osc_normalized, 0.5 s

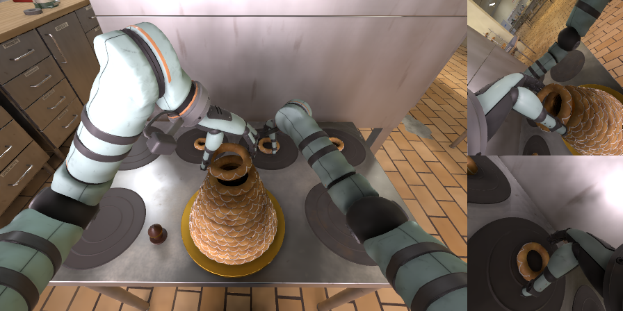R 736 -127 29, 2 0 -100, 99 14 2, 81, tips 13 -15 100, 17 94 101, 4 95 103. L 458 6 243, 0 -1 -100, -35 94 -1, 78, tips 13 9 104, 18 -81 105, 3 -82 105. Base. Head 0 33. Camera 206 -1 516, 69 0 -72, 0 -100 0

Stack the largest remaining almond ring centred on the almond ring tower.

[-0.001, 0.002, 0.001, 0.000, 0.000, 0.000, -0.99, 0.000, 0.000, 0.000, 0.000, 0.000, 0.000, 0.000, 0.000, 0.000, -0.001, -0.033, -0.020, -0.009, 0.004, 0.000, -0.56, 0.000, 0.000, 0.000, 0.000, 0.000, 0.000, 0.000, 0.000, 0.000, 0.000, 0.000, 0.000, 0.000, 0.000]
